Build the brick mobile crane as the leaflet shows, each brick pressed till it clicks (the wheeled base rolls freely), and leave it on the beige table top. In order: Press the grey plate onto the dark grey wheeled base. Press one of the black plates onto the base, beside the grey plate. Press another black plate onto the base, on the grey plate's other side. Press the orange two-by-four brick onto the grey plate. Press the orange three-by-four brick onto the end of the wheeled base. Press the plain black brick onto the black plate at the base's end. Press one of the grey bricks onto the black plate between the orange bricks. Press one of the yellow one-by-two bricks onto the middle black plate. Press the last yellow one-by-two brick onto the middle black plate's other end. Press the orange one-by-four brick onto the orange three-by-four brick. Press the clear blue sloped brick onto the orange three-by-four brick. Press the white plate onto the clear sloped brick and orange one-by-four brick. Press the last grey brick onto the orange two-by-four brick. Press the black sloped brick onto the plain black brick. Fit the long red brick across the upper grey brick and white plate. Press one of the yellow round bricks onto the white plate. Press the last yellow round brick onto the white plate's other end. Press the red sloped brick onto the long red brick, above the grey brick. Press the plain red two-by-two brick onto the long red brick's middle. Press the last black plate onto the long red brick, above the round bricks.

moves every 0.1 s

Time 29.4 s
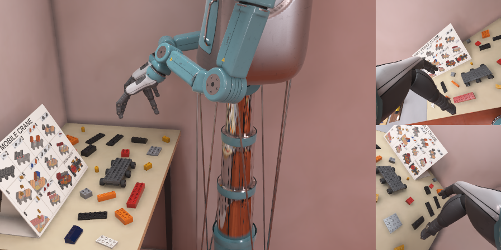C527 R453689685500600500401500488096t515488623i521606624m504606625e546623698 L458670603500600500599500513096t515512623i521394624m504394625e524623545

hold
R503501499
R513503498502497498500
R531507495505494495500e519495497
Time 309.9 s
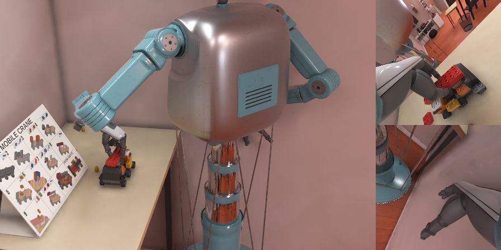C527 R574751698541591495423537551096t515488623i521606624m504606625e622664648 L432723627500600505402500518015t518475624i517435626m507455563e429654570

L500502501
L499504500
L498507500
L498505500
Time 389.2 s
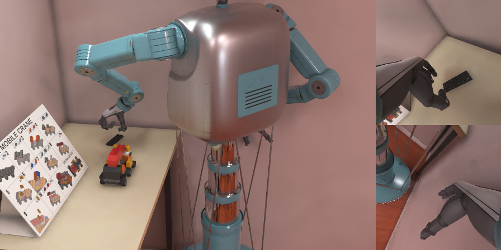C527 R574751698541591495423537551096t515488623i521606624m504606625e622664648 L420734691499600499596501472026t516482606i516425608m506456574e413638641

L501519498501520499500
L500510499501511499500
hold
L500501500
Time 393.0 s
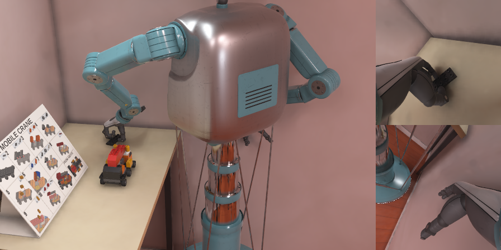C527 R574751698541591495423538551096t515488623i521606624m504606625e622664648 L420748697500600500592500460015t517475607i517433608m506456567e419646645

L500492500
L501488498i503515493m500500497
L503483493500498500500
L504481490500490500500e494489498
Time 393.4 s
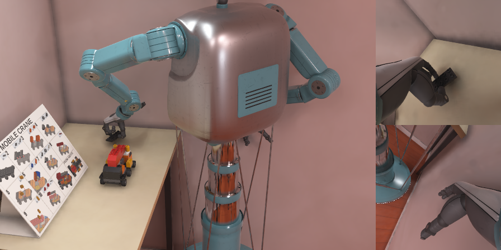C527 R574751698541591495423538551096t515488623i521606624m504606625e622664648 L420742695500600500593500463015t517475607i518433608m506456564e416643643

L506485488500478500500m500499499e500496503
L506488487500467500500
L508489483500462500500
L509486480501461500500
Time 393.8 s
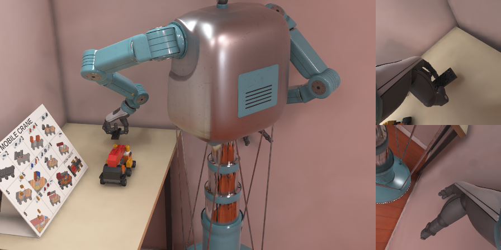C527 R574751698541591495423538551096t515488623i521606624m504606625e622664648 L423737690500600501600500508016t517475607i518433608m506455563e417643644

L510486478501461500500
L510486478500461500500
L510486478499461500500
L510485478500461500500
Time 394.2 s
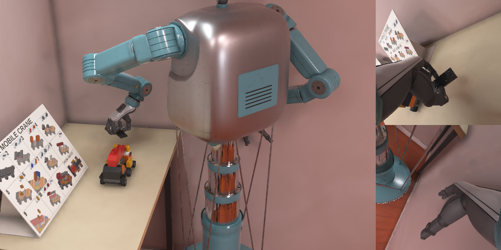C527 R574751698541591495423537551096t515488623i521606624m504606625e622664648 L427731682499600502584500554016t517475607i518433608m506455563e417646643

L510485478500461500500
L510485478500461500500e496498494
L509486478500461500500e493492494
L509485478500461500500e490487493
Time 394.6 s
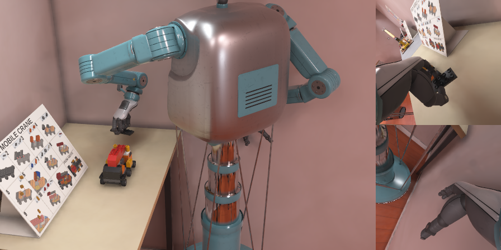C527 R574751698541591495423537551096t515488623i521606624m504606625e622663648 L432724672497600502536499593016t517475607i518433608m506455563e416645640

L509485478499460500500e489490487
L510485479499460500500
L510486479499460500500
L509486478500461500500
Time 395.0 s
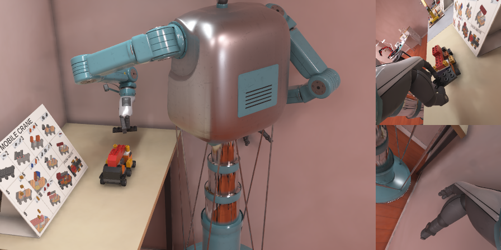C527 R574751698541591495423537551096t515488623i521606624m504606625e622664648 L437718663497600499480500598016t517475607i518433608m506455563e411642632

L507487478500461500500
L504488478499461500500
L502491477499461500500
L498493477500461500500
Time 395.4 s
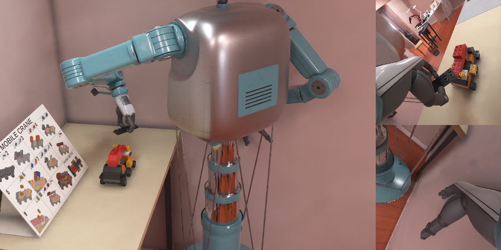C527 R574751698541591495423537551096t515488623i521606624m504606625e622664648 L439713653497600497431500572016t517475607i518433608m506455563e407640616

L494496476500461500500
L491498478499461500500
L491500481499463499500
L491504485500471499500
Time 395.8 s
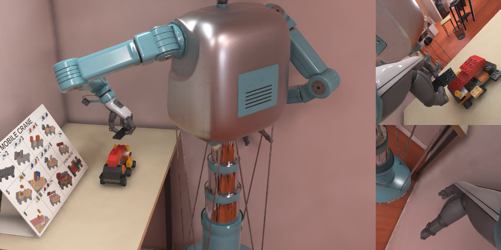C527 R574751698541591495423537551096t515488623i521606624m504606625e622664648 L436713645499600495403501526016t517475607i518433608m506455563e407634597

L493510487500484500500
L495511491500494500500
hold
hold
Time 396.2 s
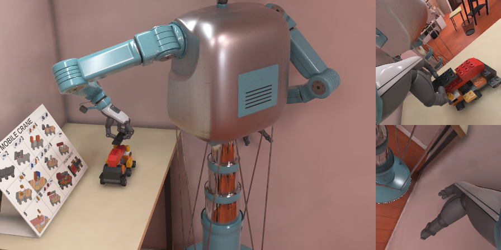C527 R574751698541591495423537551096t515488623i521606624m504606625e622664648 L434716642500600495401501516016t517475607i518433608m506455563e408633591

L500500500500500500500
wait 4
L501505499500499500500
L501509499501497500500
L501512499
L500512500
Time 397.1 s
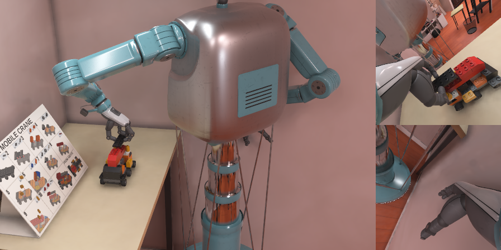C527 R574751698541591495423537551096t515488623i521606624m504606625e622664648 L435719641500600496401500514016t517475607i518433608m506455563e408634591

L500511500
L500508500
L500505499
L500503499
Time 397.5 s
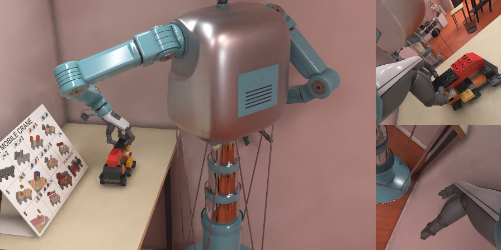C527 R574751698541591495423537551096t515488623i521606624m504606625e622664648 L435723641500600496401500514016t517475607i518433608m506455563e408636592

L500501499
L500501499
L500500498
hold
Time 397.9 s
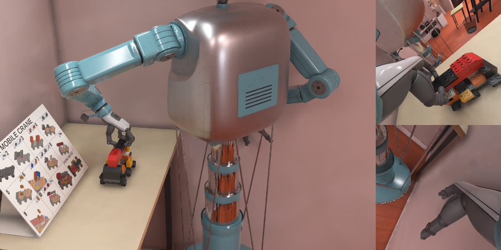C527 R574751698541591495423537551096t515488623i521606624m504606625e622664648 L435723641500600496401500514016t517475607i518433608m506455563e409636592

L500501499
L500502500
hold
hold
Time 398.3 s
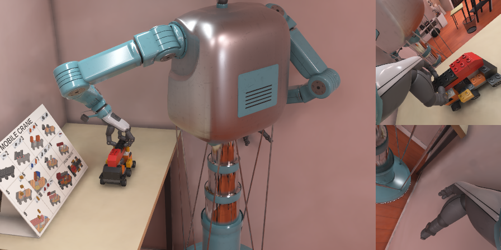C527 R574751698541591495423537551096t515488623i521606624m504606625e622664648 L435724641500600496401500514016t517475607i518433608m506455563e409636592

hold
hold
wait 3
L500499500
L501497500
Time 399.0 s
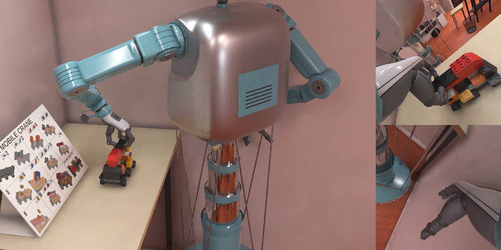C527 R574751698541591495423537551096t515488623i521606624m504606625e622664648 L435723641500600496401500514016t517475607i518433608m506455563e409636592

L501497500501499500500
L501498500502498500500t502486494
L500500500502498500500
L500502500
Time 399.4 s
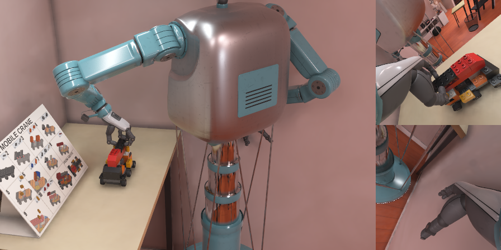C527 R574751698541591495423537551096t515488623i521606624m504606625e622664648 L435723641500600498401500512016t518475607i518434608m506455563e409635590

hold
L500502500
L500502500
hold
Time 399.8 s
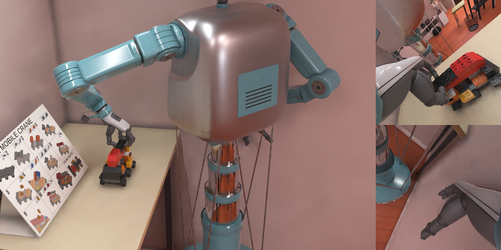C527 R574751698541591495423537551096t515488623i521606624m504606625e622664648 L435724641500600498401500512016t518475607i518434608m506455563e409635591

L500501500
hold
hold
hold
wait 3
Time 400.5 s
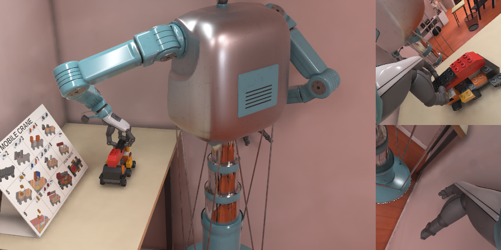C527 R574751698541591495423537551096t515488623i521606624m504606625e622664648 L435724641500600498401500512016t518475607i518434608m506455563e409635591

L500499500
L500497500
L500497500501504500500
L499498499501507500500
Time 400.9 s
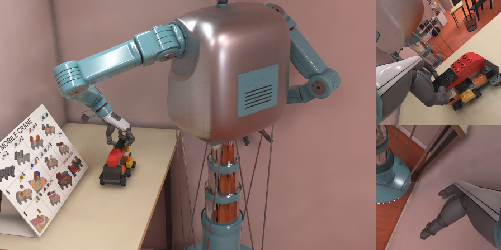C527 R574751698541591495423537551096t515488623i521606624m504606625e622664648 L435723641500600499401500515016t518475607i518434608m506455563e409635590

L499500499501506500500
hold
L500502500
L500502500
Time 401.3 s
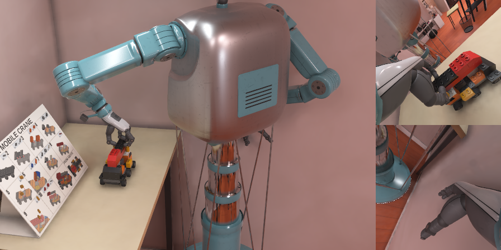C527 R574751698541591495423537551096t515488623i521606624m504606625e622664648 L435723640500600500402500519016t518475607i518434608m506455563e409635591

L500502500
hold
L500501500
hold
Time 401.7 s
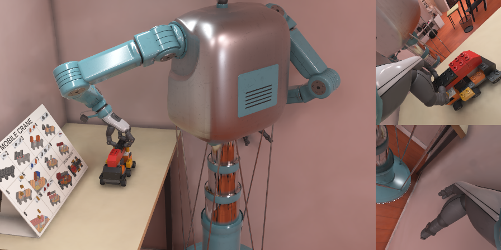C527 R574751698541591495423537551096t515488623i521606624m504606625e622664648 L435723640500600500402500519016t518475607i518434608m506455563e409636591

hold
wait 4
Lt500492497i501508496
Lt499500500i500501500
Lt500501500i500499500
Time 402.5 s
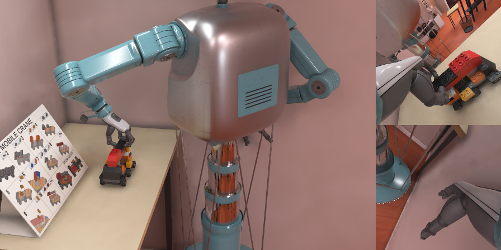C527 R574751698541591495423537551096t515488623i521606624m504606625e622664648 L435724640499600500402500519016t518475607i518433608m506455563e409636591

Lt500502500i500498500
Lt500503500i500497500
Lt500504500i500497500
Lt499506500i499493500m500501504
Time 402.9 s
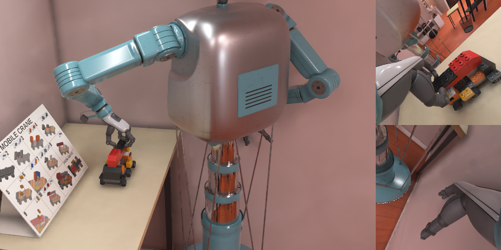C527 R574751698541591495423537551096t515488623i521606624m504606625e622664648 L435724640499600500402500519022t518479607i518430608m506455563e409636591

Lt499503499m500502507
Li499496499m500501509
Lt499499499
Lm500499504
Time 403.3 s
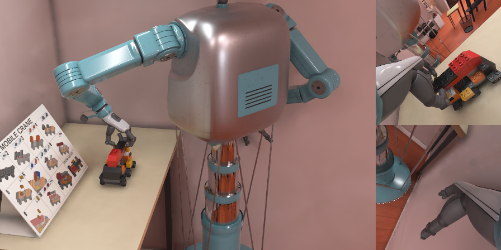C527 R574751698541591495423537551096t515488623i521606624m504606625e622664648 L435724640499600500402500519025t517481606i517425608m506457572e409636591

Lm500500502
Lm500500502
hold
L500498500
L500495500
L500493500
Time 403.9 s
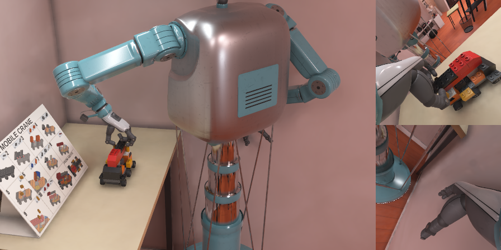C527 R574751698541591495423537551096t515488623i521606624m504606625e622664648 L435723640499600500402500519025t517481606i517425607m506457574e409635591

L500492500
L500493500
hold
hold
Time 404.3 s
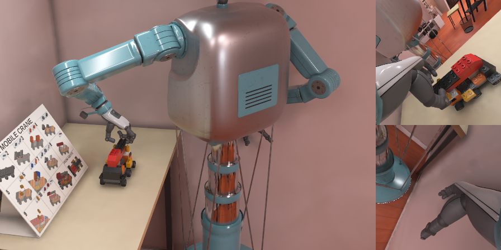C527 R574751698541591495423537551096t515488623i521606624m504606625e622664648 L435720640499600500402500519025t517481606i517425607m506457574e409634590

L500500500
hold
Lt500498500i500503500
L500500499t501492500i501508500
L500500497t501489500i501512500
L499500496500499500500i501512500
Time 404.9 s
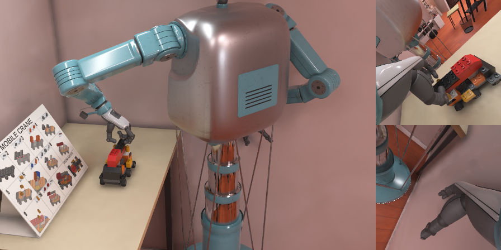C527 R574751698541591495423537551096t515488623i521606624m504606625e622664648 L435720640499600500402500519013t517473606i517434608m506457574e409634590

L499500496i501511500
L500500497t500495500i501505500
L500500497t500495500i500504500
L500500496t500495500i500501500
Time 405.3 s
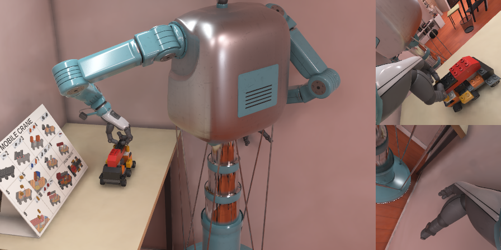C527 R574751698541591495423537551096t515488623i521606624m504606625e622664648 L434720638499600500402500518003t518467607i518441608m506457574e409633588

L500500496501499499500t500502498i501505498m500500499
L500500496t500502500i500501500m500499500
L499500497t500499500m500499500
L500502498t501495498i501504498m500500499
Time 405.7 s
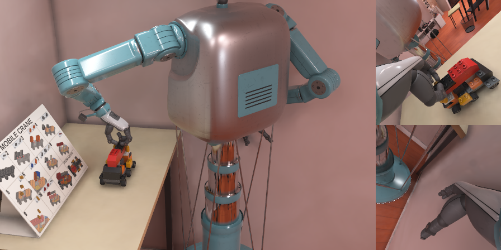C527 R574751698541591495423537551096t515488623i521606624m504606625e622664648 L434720637500600501401500517002t518466606i518443608m506456574e409632587

L500505500t500499500i500500501m500500501
L498510501t500499500i500501500m500501500
L497513501t500495498i500504498m500500498
L496516500t499499501i499498501m500500501
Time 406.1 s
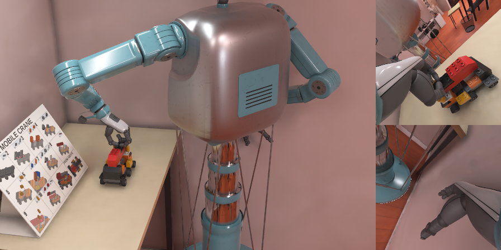C527 R575751698541591495423537551096t515488623i521606624m504606625e622663648 L434722637501600501401500517000t518463604i519446606m506457573e409634588

L496518499t500502502m500500501
L496516499500500501500t499501502i499498503m500500501
L497514498t500499501i500501503m500500497
L499505498t500496500i500503502
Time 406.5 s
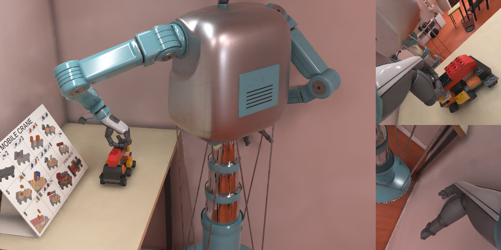C527 R575751698541591495423537551096t515488623i521606624m504606625e622664648 L434724637500600500401500516000t518461602i520447602m506457573e409634589

L501496497t500494499i500505501m500500497
L502489498t500495499i500504501m500500497
L501484501t500504503i499495504m500500502
L494480510m500500502
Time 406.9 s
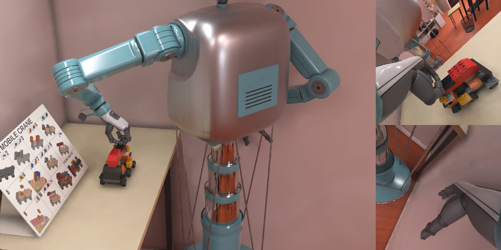C527 R574751698541591495423537551096t515488623i521606624m504606625e622664648 L434719637500600500401500517000t518461605i519446606m507457571e409632587

L489479518
L491485514m500500502
hold
hold
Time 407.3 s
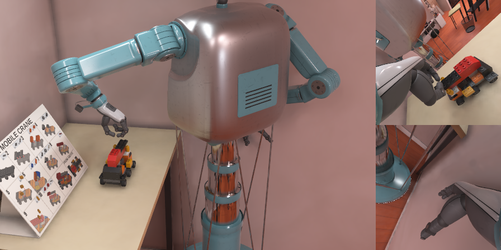C527 R574751698541591495423538551096t515488623i521606624m504606625e622664648 L431714642500600500401500517000t518463606i519443608m507457574e408631588

hold
hold
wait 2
L498489502t499505500i499494499
L494477505t499511500i498489499
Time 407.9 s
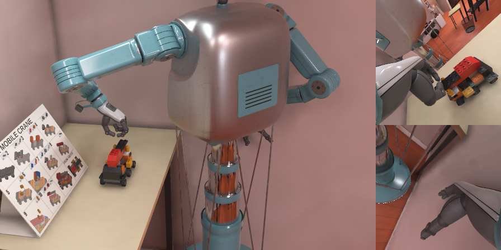C527 R574751698541591495423537551096t515488623i521606624m504606625e622664648 L431712642500600500401500517000t518464606i518442608m507457574e408631588

L487473512t499515501i498485500
L481477517t498515502i498483501
L476479522t498514508i498482510
L475481522t498514510i499490509
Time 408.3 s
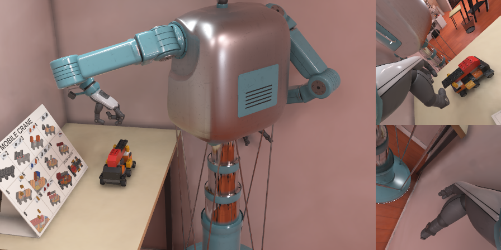C527 R574751698541591495423537551096t515488623i521606624m504606625e622664648 L423702648500600501401500517027t516481609i516422610m507457574e407629591

L477483520t498510508
L482486517t498506504i500498503
L489492511
Lt501501501
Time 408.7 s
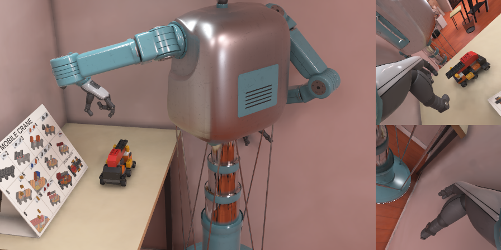C527 R574751698541591495423538551096t515488623i521606624m504606625e622664648 L415696654500600500401500517040t514491617i515416618m507457574e406629596

Li500499500
L500500500
hold
L500500500
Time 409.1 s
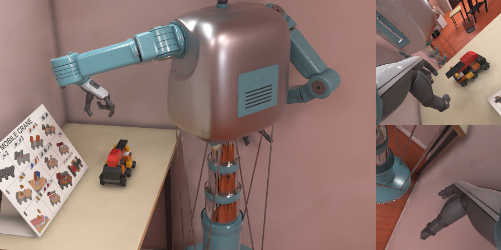C527 R574751698541591495423537551096t515488623i521606624m504606625e622664648 L415696654500600500401500517041t515492618i515415618m507457574e406629597

hold
hold
hold
hold
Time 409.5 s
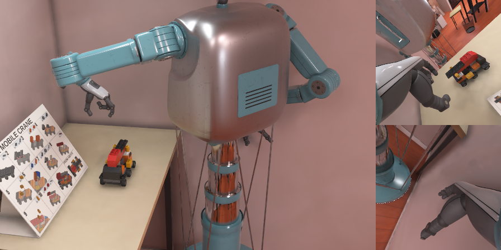C527 R574751698541591495423537551096t515488623i521606624m504606625e622664648 L415696654500600500401500517041t515492618i515415618m507457574e406629597

done
